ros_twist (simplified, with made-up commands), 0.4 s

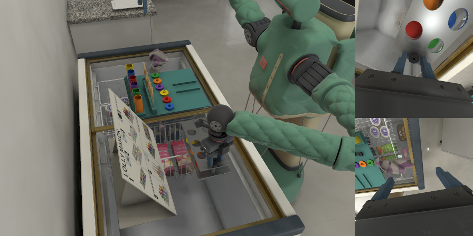R 631 -554 274, 0 0 -100, 0 -100 0, 110. L 613 408 66, 0 0 -100, -96 -26 0, 36. Base. Camera 967 1026 906, -24 -70 -67, -95 32 0

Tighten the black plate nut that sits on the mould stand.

right_twist: {linear: {x: 0.000, y: 0.000, z: 0.000}, angular: {x: 0.00, y: 0.00, z: 0.00}}
right_gripper: {position: 0.110}
left_twist: {linear: {x: 0.000, y: 0.000, z: 0.000}, angular: {x: 0.00, y: 0.00, z: -0.07}}
left_gripper: {position: 0.000}
cmd_vel: {linear: {x: 0.000, y: 0.000}, angular: {z: 0.000}}
